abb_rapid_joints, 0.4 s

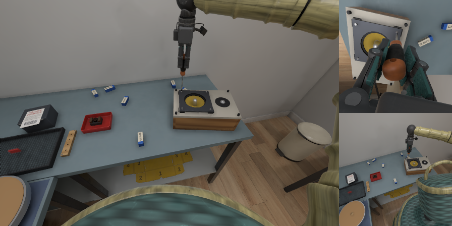R joints 118 28 79 93 -64 -92 -23, 735 -27 287, -1 0 -100, 100 -7 -1, 30. Torso joints 519. Base. Head 3 46. Camera 130 4 569, 69 4 -72, 6 -100 0
MoveAbsJ [118.4,28.4,79.2,93.3,-64.5,-92.3,-22.9], vmax, fine, tool0;
g_MoveTo 30.4;
Set_torso [518.9];
Set_base [0.0,0.0,0.0];
Set_head [3.3,45.9];

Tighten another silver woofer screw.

MoveAbsJ [122.8,27.4,72.6,93.4,-60.3,-87.9,23.5], vmax, fine, tool0;
g_MoveTo 0.1;
Set_torso [517.5];
